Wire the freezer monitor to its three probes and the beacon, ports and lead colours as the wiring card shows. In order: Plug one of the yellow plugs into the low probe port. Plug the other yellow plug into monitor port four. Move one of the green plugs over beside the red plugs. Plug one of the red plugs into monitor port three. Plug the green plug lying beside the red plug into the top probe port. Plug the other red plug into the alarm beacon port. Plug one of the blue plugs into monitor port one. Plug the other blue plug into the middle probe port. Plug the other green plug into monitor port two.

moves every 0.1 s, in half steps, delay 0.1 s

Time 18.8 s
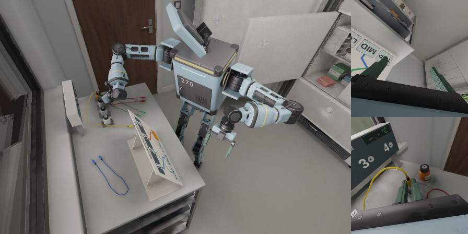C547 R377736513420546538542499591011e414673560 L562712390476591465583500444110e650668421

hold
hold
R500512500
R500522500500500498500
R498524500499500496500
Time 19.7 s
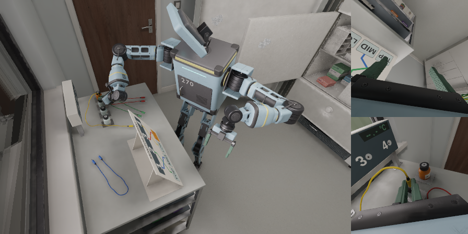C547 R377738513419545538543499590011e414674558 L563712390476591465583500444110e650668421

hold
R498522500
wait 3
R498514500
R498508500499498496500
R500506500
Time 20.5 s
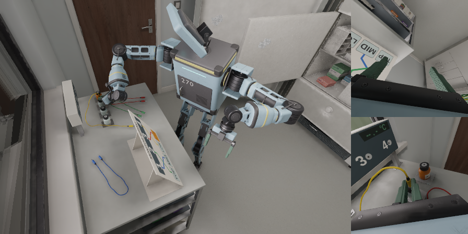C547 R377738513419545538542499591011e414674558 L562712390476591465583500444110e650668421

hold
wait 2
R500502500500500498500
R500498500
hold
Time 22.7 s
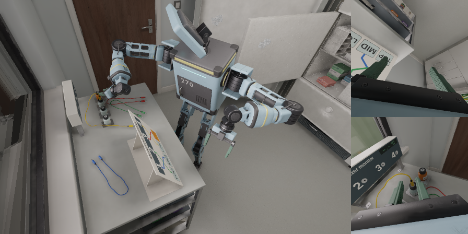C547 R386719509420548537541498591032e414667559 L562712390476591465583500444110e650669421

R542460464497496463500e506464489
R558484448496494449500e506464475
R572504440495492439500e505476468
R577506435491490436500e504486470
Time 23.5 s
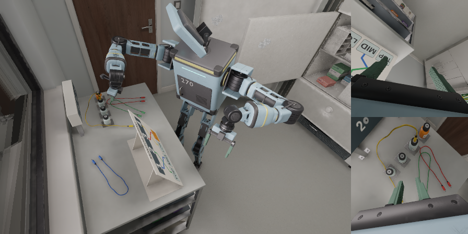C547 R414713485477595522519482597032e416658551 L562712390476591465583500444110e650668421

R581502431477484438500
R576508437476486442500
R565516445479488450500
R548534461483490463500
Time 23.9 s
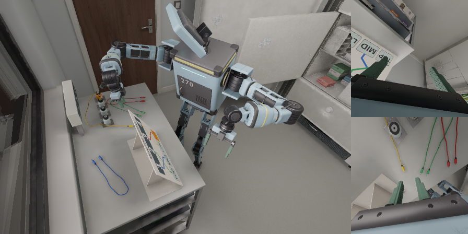C547 R431714471520598507501493600032e416662546 L562712390476591465583500444110e650669421

R528556476489494478500
R512572488494498489500
R505582497
R500584502
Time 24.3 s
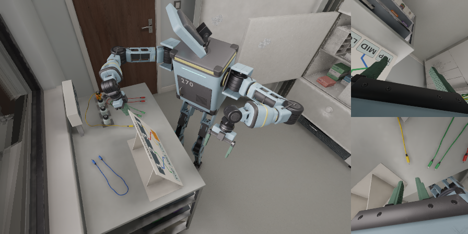C547 R437727466534594501496500600032e416670543 L562712390476591465583500444110e650669421

R500578502
R500562500
R500542500
R500524500
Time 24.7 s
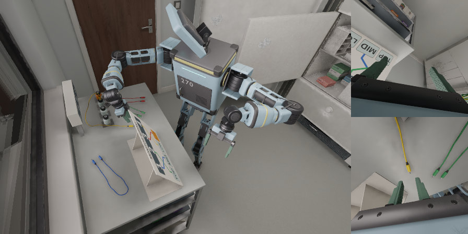C547 R437742467534594501496500600032e416678543 L562712390476591465583500444110e650669421

hold
hold
hold
hold
R500522502500498500500
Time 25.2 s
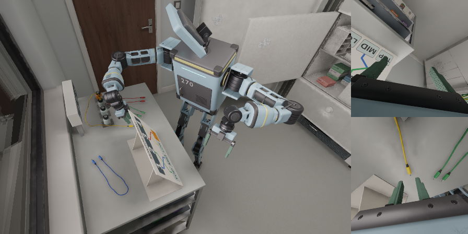C547 R437744467534594501496500600032e416679542 L562712390476591465583500444110e650669421

R500544502500496500500
R502556502500496500500
R502554500500496500500
R500544502
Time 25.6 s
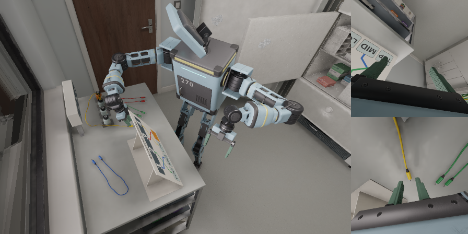C547 R437752467534594502494500600032e416682541 L562712390476591465583500444110e650669421

R500528502
R500512500
R500504500
hold
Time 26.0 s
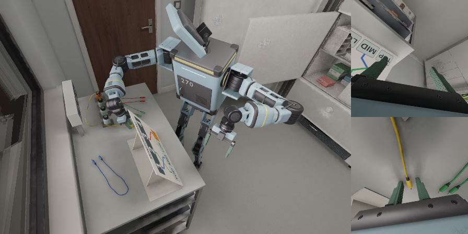C547 R437759467534594502493500600032e417685540 L562712390476591465583500444110e650668421

hold
R500502500500500500468
hold
hold
hold
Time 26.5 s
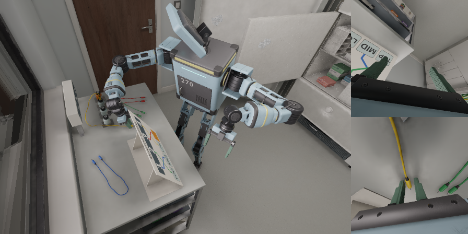C547 R437759468534594503493500600016e417685541 L562712390476591465583500444110e650669421

hold
hold
R500498498
R500490498
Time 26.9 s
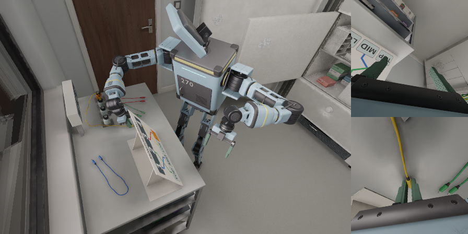C547 R437759467534594503493500600011e417685540 L562712390476591465583500444110e650669421

R502474498
R502456500
R500436500
R498420502
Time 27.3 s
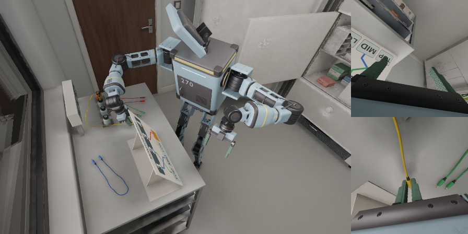C547 R437752467534594502493500600011e416683541 L562712390476591465583500444110e650669421

R500408500e497456508
R502400500e499452508
R500396500
R496400499500498500500
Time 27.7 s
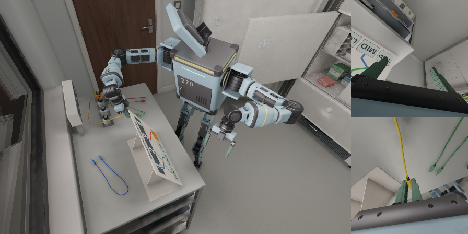C547 R437731467534594502493500600011e416674543 L562712389476591465583500444110e651668421

R486414496496490499500
R473432492491476503500
R455460487487462508500
R438486483482450511500
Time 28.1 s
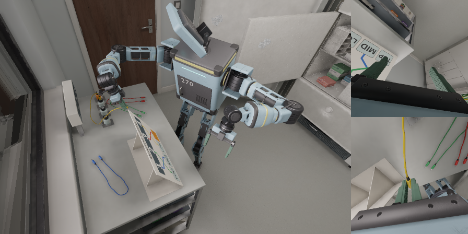C547 R433713466532595502480505598011e416667543 L562712390476591465583500444110e650668421

R428502481480442511500
R422506478480440513500
R422508480480438515500
R423508484481436515500
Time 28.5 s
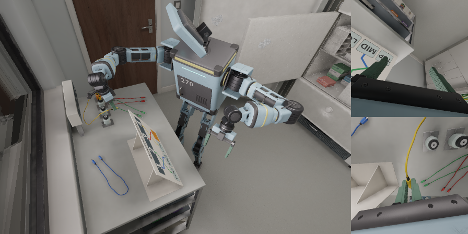C547 R417713461524597500440515579011e417667538 L562712390476591465583500444110e650668421

R428506495483434516500
R432504510483434516500
R437502529485434516500
R442498548487436516500e487494547
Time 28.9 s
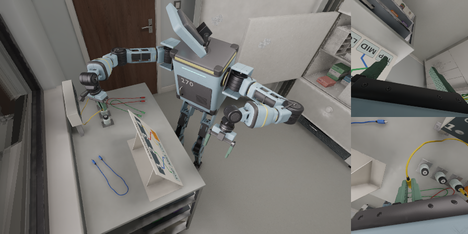C547 R401714462514599497409514539011e418668536 L562712389476591465583500444110e650668421

R447496557489436517500e487492557
R449496559491434517500
R447496559493434517500
R446500561496434516500
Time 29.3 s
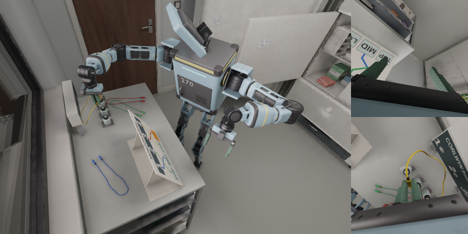C547 R389713474504600494401503490011e415667547 L562712390476591465583500444110e651668422

R449498559498434516500
R449496559499434518500
R449496559499434520500
R447496559501436518500
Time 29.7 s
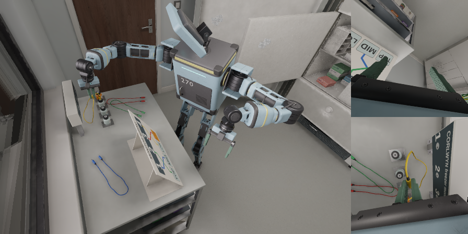C547 R378713487495600492418491443011e414668559 L562712390476591465583500444110e651668422

R447496559503436519500
R447496559505434519500
R450496561507434521500
R452496564509436522500
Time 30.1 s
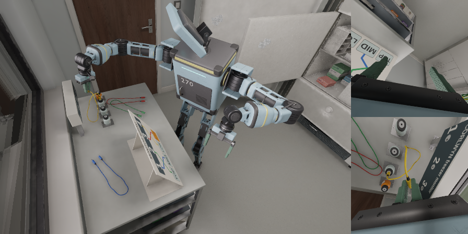C547 R366712500486598490457485411011e415669569 L562712390476591465583500444110e651668422

R458498564509436520500
R464498567511436520500
R467500568513438522500
R472504567513440520500
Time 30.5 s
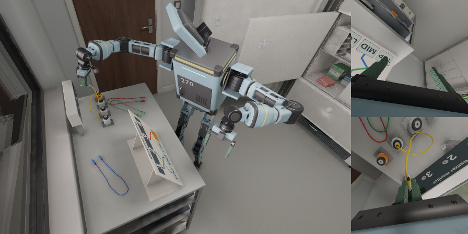C547 R357712514476596488506489401011e417671580 L562712390476591465583500444110e651668422

R471514556513450518500
R468528540510462514500
R469544518507476509500
R470554499503488505500
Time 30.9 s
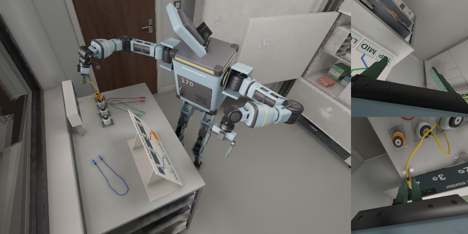C547 R350716525469594486540499408011e419672589 L562712390476591465583500444110e651668422

R475550492
R483536493
R490522497
hold
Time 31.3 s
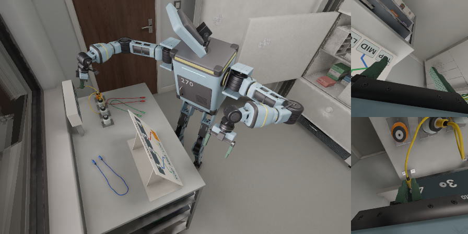C547 R345726524469594486543500410011e418674586 L562712389476591465583500444110e650668421

hold
hold
R495500493500498498500
R490500486500496498500e493492479
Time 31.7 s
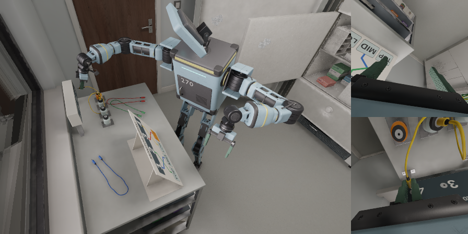C547 R345726523469594486543500410011e418675586 L562712390476591465583500444110e650668422

R490500486
R489498490
R488500496
R486500496
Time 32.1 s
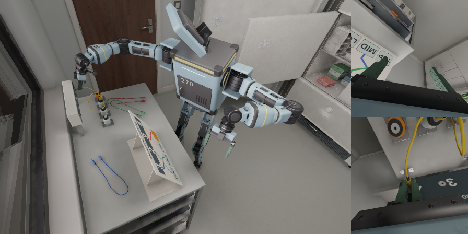C547 R343726521470594485544500410011e417673582 L562712389476591465583500444110e650668421

R491500495
hold
hold
R487500494499500504500
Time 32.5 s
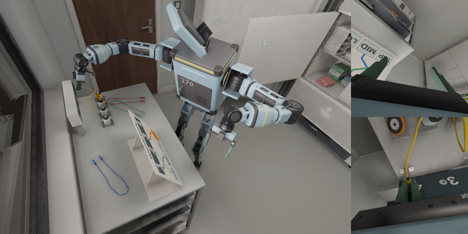C547 R342726520470594486544500410011e416673579 L562712390476591465583500444110e650668421

R479500491
R483500491497500504500
hold
R487500494
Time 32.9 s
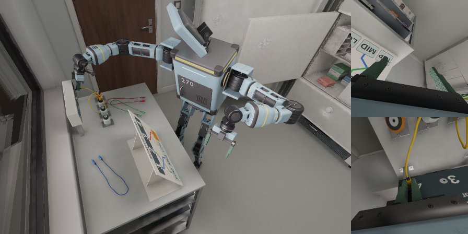C547 R340726520470594485544500410011e416674577 L563712390476591465583500444110e650668421

hold
hold
R485500492
R481500491
hold
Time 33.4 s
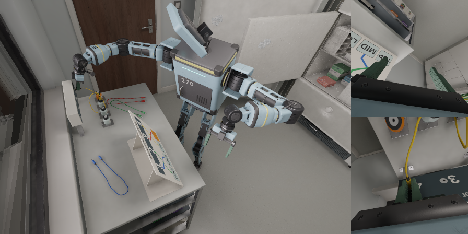C547 R340726520470594485544500410011e416674577 L562712390476591465583500444110e650668421

hold
hold
R485500492
R483500491
hold
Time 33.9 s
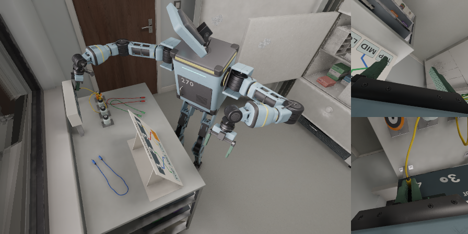C547 R339726519470594485544500410011e416674576 L563712390476591465583500444110e650668421

R485500492
R489500494
R494500497500500502500
hold
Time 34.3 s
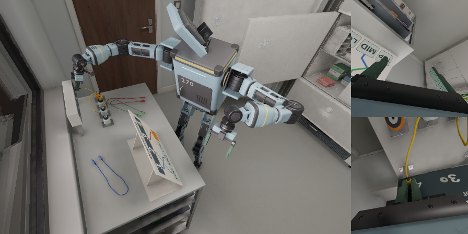C547 R339726519470594485544500410011e416674576 L562712390476591465583500444110e650668421

hold
hold
R498500498
R502500498
hold
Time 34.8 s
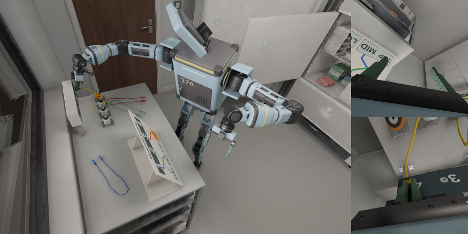C547 R339726519469594486544501410011e416674577 L562712390476591465583500444110e650668422

hold
hold
R502498500500500498521
hold
hold
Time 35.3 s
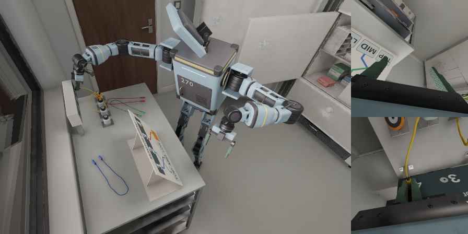C547 R339726519469594486544501410016e416674577 L562712390476591465583500444110e650668421

hold
R500498500
R502490500
R508476501
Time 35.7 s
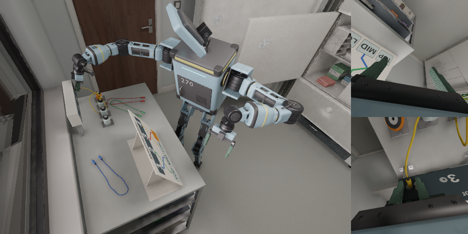C547 R340726519470594486544500410032e416673577 L562712390476591465583500444110e650668421

R516462504
R532456501499504496500
R554458492495510491500
R577470483494516487500
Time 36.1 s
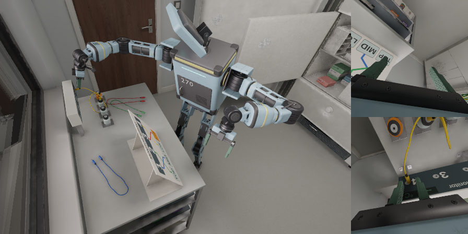C547 R345718519471595485542499409032e417672580 L562712390476591465583500444110e650668421

R597484472493520481500
R612494466493524477500
R619500465493526477500
R621500464493526477500
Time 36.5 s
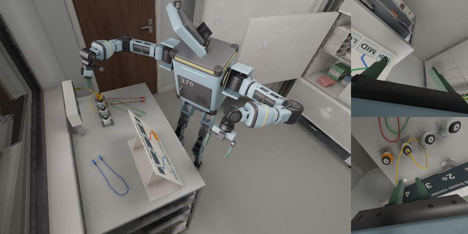C547 R367714514482597484526490404032e418672586 L562712390476591465583500444110e650668421

R621502464496526475500
R623502464496528473500
R623502462498528475500e498492498
R623502462500526476500
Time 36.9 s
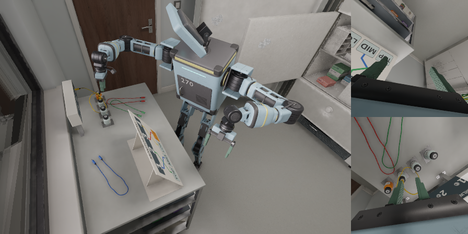C547 R393714506495599484503484401032e419672589 L562712390476591465583500444110e650668421

R621500462498526473500
R619508465500528474500
R614520467502528474500
R608536466502526474500
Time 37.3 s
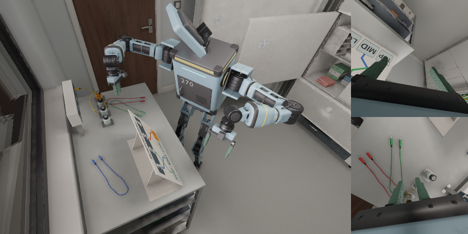C547 R419716499509598483480485403032e418671586 L562712390476591465583500444110e650668421

R600556469504526474500
R591572473504526476500e492510471
R581580476503524478500
R568578480503520480500
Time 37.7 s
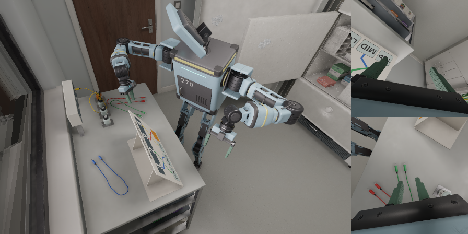C547 R440728493522596483459493409032e416673580 L562712389476591465583500444110e650668421

R551574485504516484500
R530560490503510490500
R511542496
R502522500
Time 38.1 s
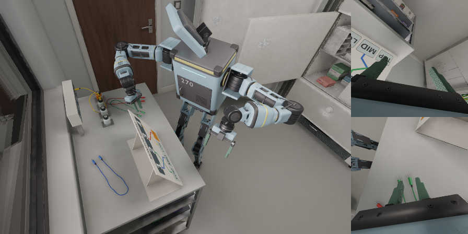C547 R450743490530594484450501413032e415677574 L562712390476591465583500444110e650669421

R500508500
hold
hold
R497522504500496500500
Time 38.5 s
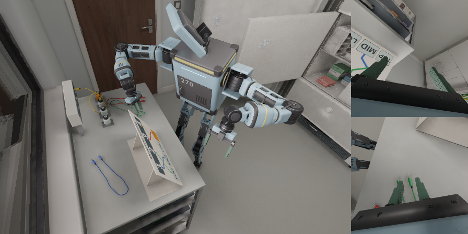C547 R450745490530594483450500413032e415678573 L562712390476591465583500444110e650668421

R497544506500494500500
R497554506500494500500
R497552504
R500542502
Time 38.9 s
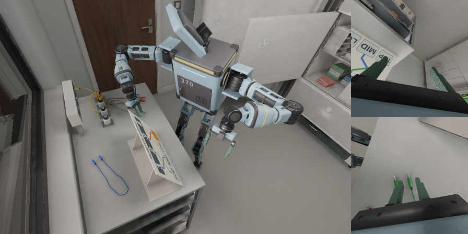C547 R450754491531594484454500411032e415681573 L562712390476591465583500444110e650669421

R500528502
R500512500
R500504500
hold
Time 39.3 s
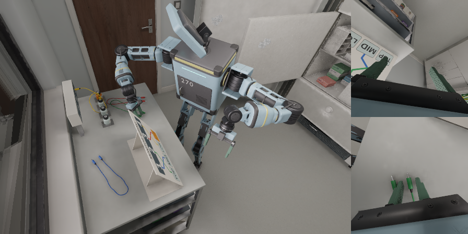C547 R450759491531594484454500411032e415683572 L562712390476591465583500444110e650668421

hold
R500504500500500500468
hold
hold
hold
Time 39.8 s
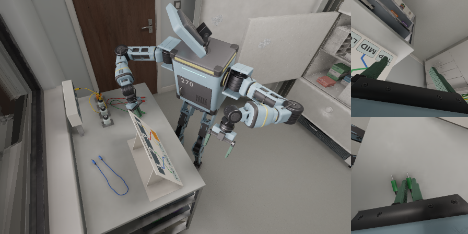C547 R450759492531594484454500411011e415683572 L562712390476591465583500444110e650669421

hold
hold
R500498498
R500490498e500492500
R496470501498498502500e500482510
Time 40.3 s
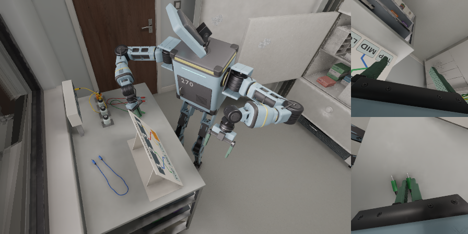C547 R450759491531594484454500411011e415683572 L562712390476591465583500444110e650669421

R489448508498496502500
R479430517494494501500
R468412523485490504500
R459404532481488507500
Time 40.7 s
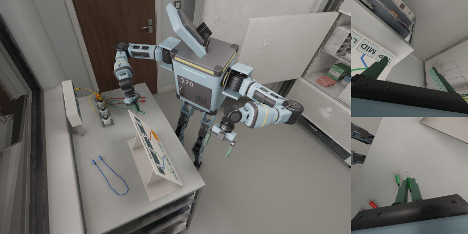C547 R446746494530594481457496410011e416679577 L562712389476591465583500444110e650668421

R454400538480486511500
R453400541480484513500
R453400545481484515500
R454400548483486516500
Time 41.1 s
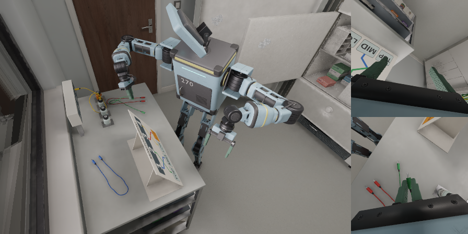C547 R436724502524592470468478408011e422675595 L562712390476591465583500444110e651668421

R454402550485488518500
R454404552487488520500
R455408554488486523500e523508538
R461426559495488521500
